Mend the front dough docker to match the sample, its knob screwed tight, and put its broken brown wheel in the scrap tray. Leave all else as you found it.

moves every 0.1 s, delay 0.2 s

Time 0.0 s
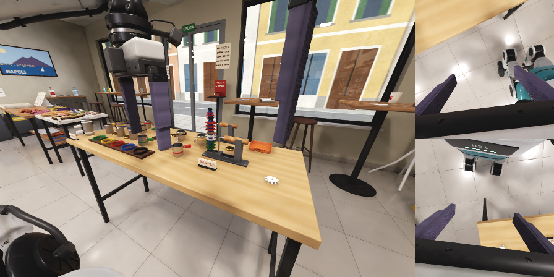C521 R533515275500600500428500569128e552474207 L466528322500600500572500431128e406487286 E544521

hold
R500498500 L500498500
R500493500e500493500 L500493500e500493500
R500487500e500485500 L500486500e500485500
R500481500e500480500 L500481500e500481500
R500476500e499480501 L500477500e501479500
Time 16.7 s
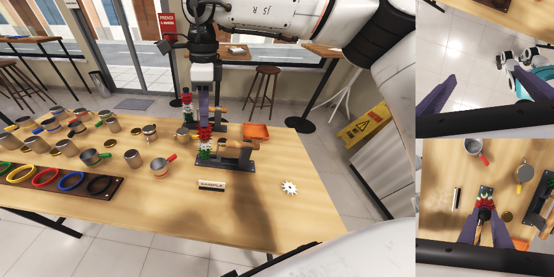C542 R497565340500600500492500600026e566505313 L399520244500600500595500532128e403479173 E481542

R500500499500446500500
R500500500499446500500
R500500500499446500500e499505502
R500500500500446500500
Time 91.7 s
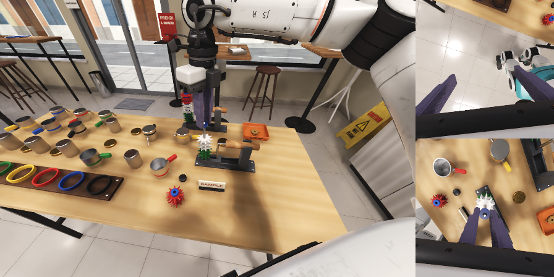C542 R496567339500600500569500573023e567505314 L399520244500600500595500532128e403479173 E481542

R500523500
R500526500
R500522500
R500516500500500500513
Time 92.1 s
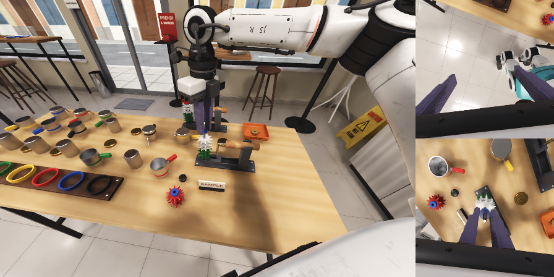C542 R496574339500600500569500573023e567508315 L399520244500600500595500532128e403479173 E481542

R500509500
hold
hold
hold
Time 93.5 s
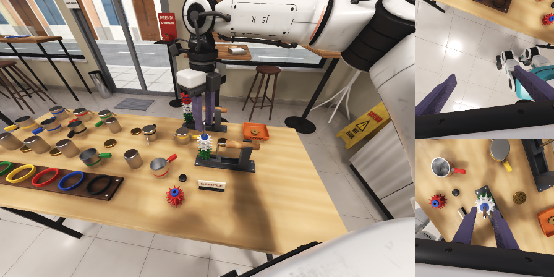C542 R496567339500600500569500573036e567506314 L399520244500600500595500532128e403479173 E481542

R493483490
R490491483
R487498476
R482502469
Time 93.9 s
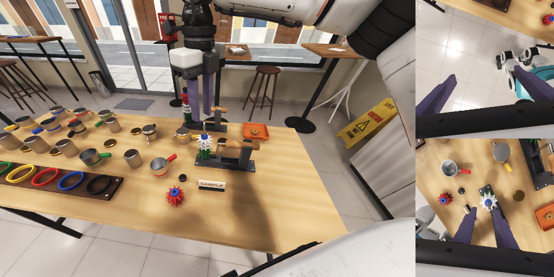C542 R494557336500600500569500573036e565501312 L399520244500600500595500532128e403479174 E481542

R477505462500500500505
R474512457
R474520455499500500514
R477530459e480500500
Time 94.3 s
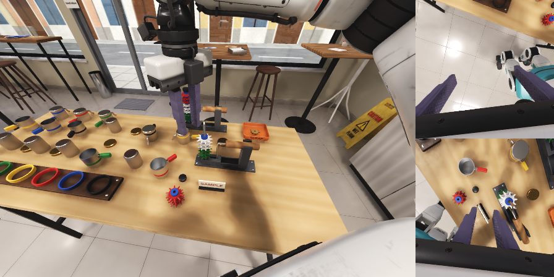C542 R485559321500600501569499573036e560499311 L399520244500600500595500532128e403479174 E481542

R480539466500500501512
R485547475
R490551483499500500508
R495547491499500500500
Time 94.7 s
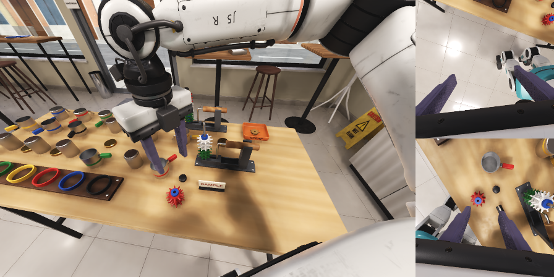C542 R475574304500600501569499573061e551499311 L399520244500600500595500532128e403479174 E481542

R498540496
R499529499
R500518500
R500509501
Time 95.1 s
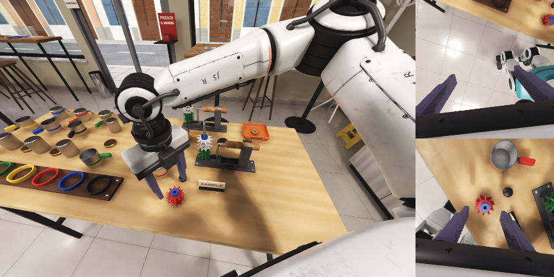C542 R473595300500600500569500573069e544509314 L399520244500600500595500532128e403479173 E481542

hold
hold
R500499500
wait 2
R500506500
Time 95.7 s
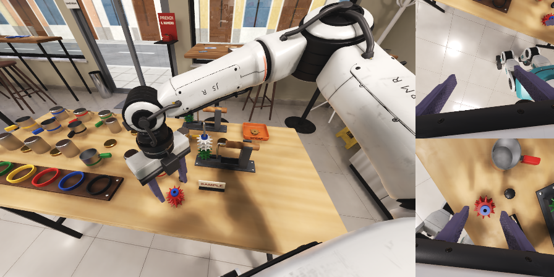C542 R473597300500600500569500573069e544510315 L399520244500600500595500532128e403479173 E481542

R499513500
R499520500
R500523500
R500524500
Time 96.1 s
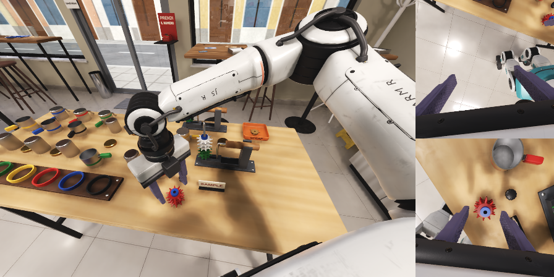C542 R473601300500600500569500573069e544511315 L399520244500600500595500532128e403479173 E481542

R500523500e494508501
R500519500
R500514500
R500507500
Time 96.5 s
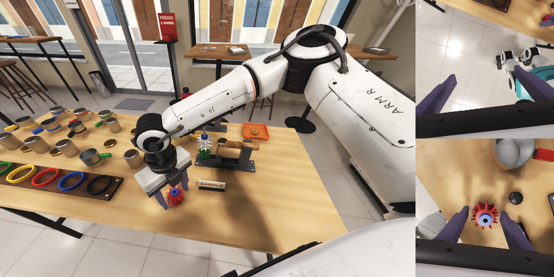C542 R473611300500600500569500573069e541516316 L399520244500600500595500532128e403479173 E481542

hold
hold
R500500500500500500479
hold
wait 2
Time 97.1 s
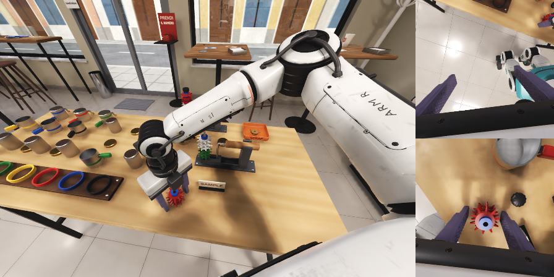C542 R473614300500600500569500573069e541517316 L399520244500600500595500532128e403479173 E481542

hold
hold
R500500500500500500492
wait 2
R500494500
R500487500
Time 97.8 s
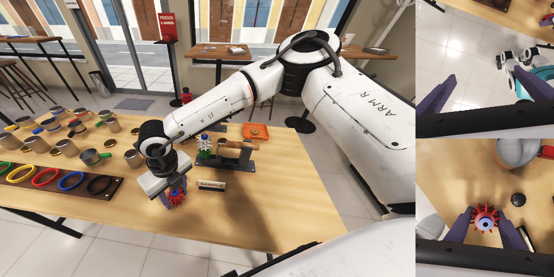C542 R473614300500600500569500573053e540517316 L399520244500600500595500532128e403479173 E481542

R500481500
R500477500
R500476500
R500476500
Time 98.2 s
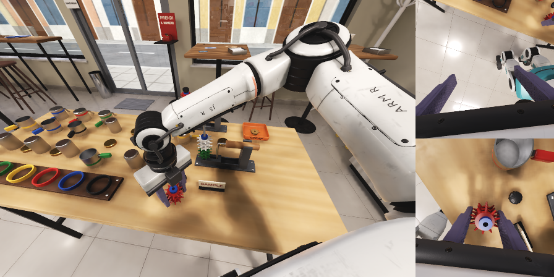C542 R473606300500600500569500573053e542514316 L399520244500600500595500532128e403479173 E481542

R500476500
R500475500
R500476500
R500476500
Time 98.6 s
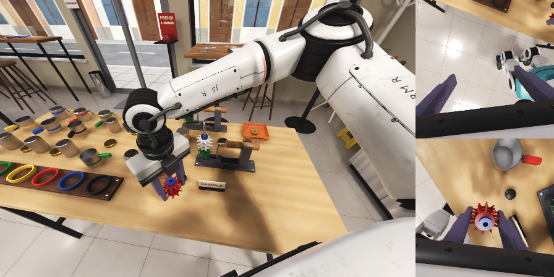C542 R473595300500600500569500573053e545509314 L399520244500600500595500532128e403479173 E481542

R500476501
R501476501
R502476502
R502476504
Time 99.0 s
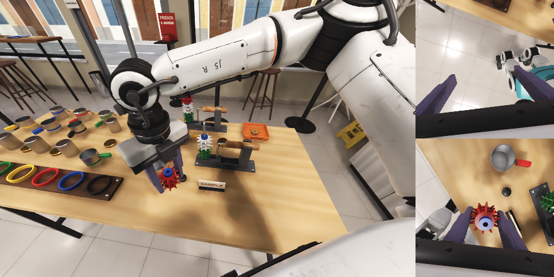C542 R473586301500600500569500573053e546505313 L399520244500600500595500532128e403479173 E481542

R502476504
R503476506
R505476509
R507476512
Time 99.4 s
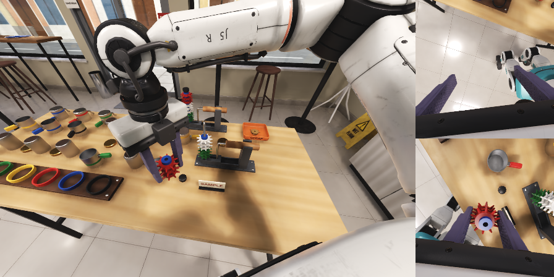C542 R474575302500600500569500573053e548501312 L399520244500600500595500532128e403479173 E481542

R509476515e511491496
R511477519
R514480523
R516484526
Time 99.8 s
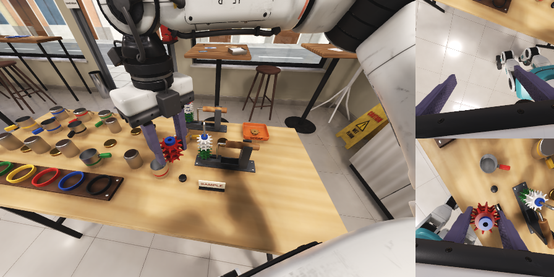C542 R479563309500600500569500573053e554497310 L399520244500600500595500532128e403479174 E481542

R517488529
R517492530
R518496530
R518498530
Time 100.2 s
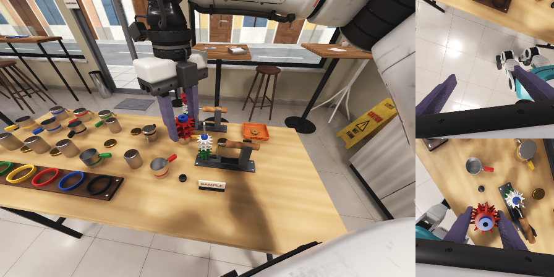C542 R486557322500600500569500573053e560498310 L399520244500600500595500532128e403479173 E481542

R517499529
R516500527
R513503522
R509507516
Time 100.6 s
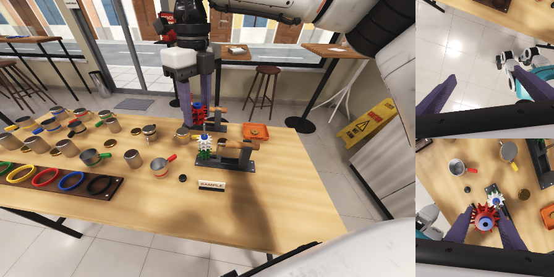C542 R493557333500600499569501573053e563501311 L399520244500600500595500532128e403479173 E481542

R505511508
R502512503
R500508501
hold
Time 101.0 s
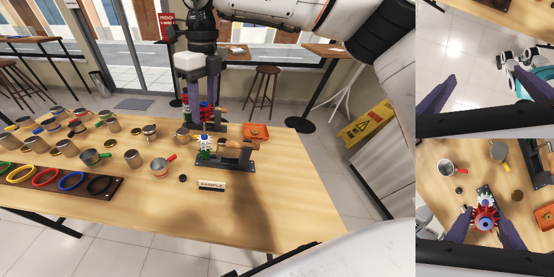C542 R496561339500600500569500573053e566504313 L399520244500600500595500532128e403479173 E481542

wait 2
R500501500
R500503500
R500505500
R500506500
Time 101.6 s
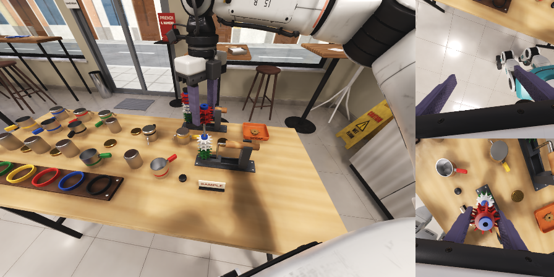C542 R496562339500600500569500573053e566504313 L399520244500600500595500532128e403479173 E481542

R500506500
R500505500
R500505500
R500505500
